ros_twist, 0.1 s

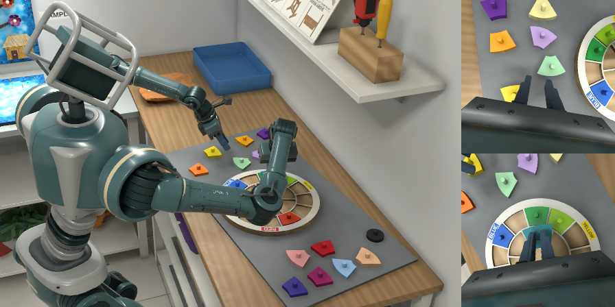R 592 -136 91, 17 34 -93, 84 -54 -4, 11. L 597 91 77, 40 -26 -88, -55 -83 0, 28. Base. Camera -565 -1196 1179, 57 61 -55, 74 -67 1

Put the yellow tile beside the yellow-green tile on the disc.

right_twist: {linear: {x: -0.077, y: 0.212, z: -0.019}, angular: {x: 0.23, y: -0.23, z: 0.96}}
right_gripper: {position: 0.000}
left_twist: {linear: {x: -0.022, y: 0.180, z: -0.009}, angular: {x: -0.11, y: -0.09, z: 0.18}}
left_gripper: {position: 0.028}
cmd_vel: {linear: {x: 0.000, y: 0.000}, angular: {z: 0.00}}
